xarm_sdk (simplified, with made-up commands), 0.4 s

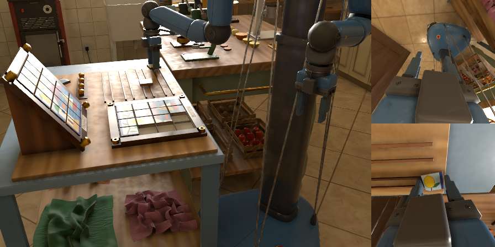R 133 -538 917, 0 0 -100, -38 -93 0, 56. L 190 223 949, 0 0 -100, 0 -100 0, 56. Base. Camera 1085 626 1399, -62 -63 -46, -71 70 -1
right.set_servo_cartesian([133.0, -537.8, 916.9, 179.8, 0.2, -22.1])
right.set_gripper_position(508)
left.set_servo_cartesian([190.4, 223.0, 948.9, -179.8, 0.3, 0.0])
left.set_gripper_position(508)
base.move(0.0, 0.0, 0.0)

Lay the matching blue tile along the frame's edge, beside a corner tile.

right.set_servo_cartesian([133.3, -537.9, 916.1, 179.8, 0.1, -22.1])
right.set_gripper_position(418)
left.set_servo_cartesian([190.4, 223.1, 948.9, -179.8, 0.3, 0.0])
base.move(0.0, 0.1, 0.0)
